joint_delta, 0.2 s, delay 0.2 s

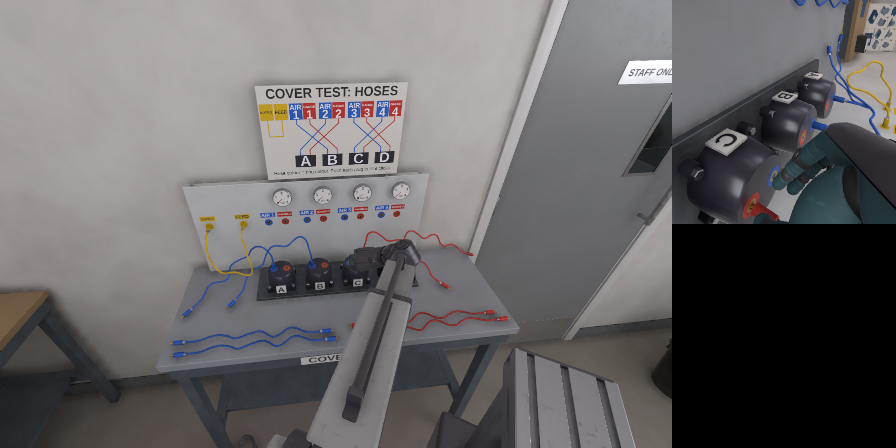R joints 86 83 117 53 -67 -157, 243 -673 970, 33 -74 -59, 82 53 -21, 29, tips 21 27 122, 21 68 123, 4 74 123, -12 71 118, -22 52 100. Torso joints 699. Base. Head -64 35. Camera -10 90 1696, 35 -74 -58, -90 -43 0

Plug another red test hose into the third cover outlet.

R494524545464417605499t500500500i499499500m500500500r500503502l499507505
